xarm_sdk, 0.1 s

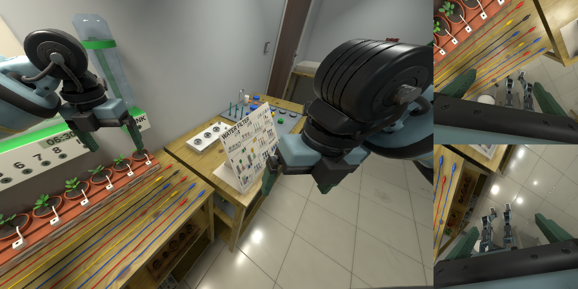R 324 -167 348, 0 0 -100, 0 -100 0, 110. L 464 253 353, 0 0 -100, 0 -100 0, 110. Base. Head -2 41. Camera 165 -2 605, 76 -3 -65, -4 -100 0
right.set_servo_cartesian([324.4, -166.9, 348.1, -180.0, -0.3, 0.0])
right.set_gripper_position(850)
left.set_servo_cartesian([463.6, 252.8, 352.8, 179.9, -0.2, 0.1])
left.set_gripper_position(850)
base.move(0.0, 0.0, 0.0)
head.move(-2.1, 40.5)

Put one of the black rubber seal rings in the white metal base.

right.set_servo_cartesian([325.1, -167.9, 348.2, -179.9, -0.2, 0.0])
left.set_servo_cartesian([464.3, 251.7, 353.3, 179.9, -0.2, 0.1])
base.move(4.6, -11.4, 0.0)
